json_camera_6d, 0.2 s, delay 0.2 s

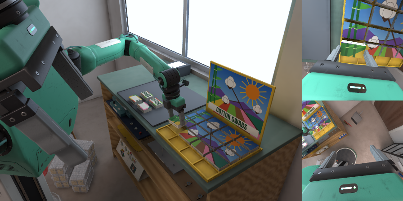R -88 19 274, 41 70 58, 16 57 -81, 110. L 117 84 1032, 20 85 48, 51 33 -80, 74. Base. Camera 673, -5 -86 -51
{"right": {"position": [-0.088, 0.019, 0.274], "rotation": [0.897, -0.424, -0.123, 0.158, 0.570, -0.806], "gripper": 0.110}, "left": {"position": [0.117, 0.084, 1.032], "rotation": [0.839, -0.404, 0.366, 0.506, 0.327, -0.798], "gripper": 0.074}, "base": [0.000, 0.000, 0.000]}

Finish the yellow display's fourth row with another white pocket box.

{"right": {"position": [-0.088, 0.020, 0.274], "rotation": [0.897, -0.423, -0.123, 0.158, 0.571, -0.806], "gripper": 0.110}, "left": {"position": [0.118, 0.098, 1.039], "rotation": [0.841, -0.405, 0.359, 0.503, 0.338, -0.795], "gripper": 0.072}, "base": [0.000, 0.000, 0.000]}
